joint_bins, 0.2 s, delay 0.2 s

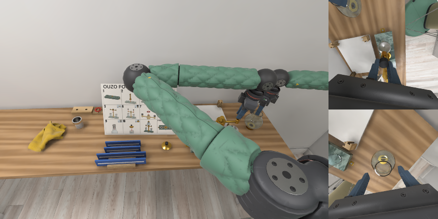R joints 89 35 -95 118 -94 86 -150, 644 -31 161, 0 0 -100, 80 -60 0, 80. L joints 92 48 -88 139 90 -99 164, 506 148 240, 4 13 -99, -96 29 0, 22. Torso joints 679. Base. Camera -89 486 816, 72 3 -69, 7 -100 2

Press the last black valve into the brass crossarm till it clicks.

128 128 128 128 128 128 128 186 125 128 126 128 124 129 128 29 128 128 128 128
